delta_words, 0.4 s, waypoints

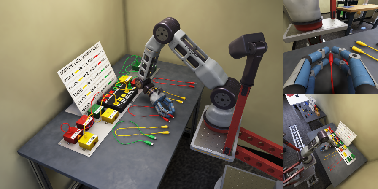R 147 902 1032, 62 42 -66, -73 0 -68, 4, tips 18 -10 147, 18 10 147, -18 14 148, -18 -13 147. Base. Camera 930, -1 60 80, 100 2 0

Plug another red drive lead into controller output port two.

R up 23 tipaway 0 open 1t500500500i500500500m500491497r500505498 B500500500
